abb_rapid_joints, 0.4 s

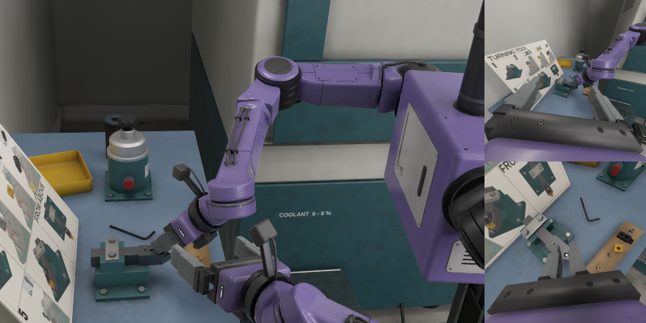R joints 90 7 76 87 14 113 77, 568 -11 88, 58 -34 -74, -51 -86 -1, 18. L joints 136 103 46 123 -22 -45 115, 479 255 273, 52 -83 -18, -85 -49 -18, 94. Torso joints 753. Camera 485 984 842, -5 -87 -50, -100 1 7
T_ROB_R: MoveAbsJ [90.2,7.3,76.1,87.2,14.5,113.4,77.3], vmax, fine, tool0;
T_ROB_R: g_MoveTo 18.0;
T_ROB_L: MoveAbsJ [136.2,103.4,45.6,123.2,-21.5,-44.6,115.4], vmax, fine, tool0;
T_ROB_L: g_MoveTo 94.0;
Set_torso [752.8];

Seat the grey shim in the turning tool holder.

T_ROB_R: MoveAbsJ [90.2,7.3,76.1,87.4,14.4,113.5,77.4], vmax, fine, tool0;
T_ROB_R: g_MoveTo 33.0;
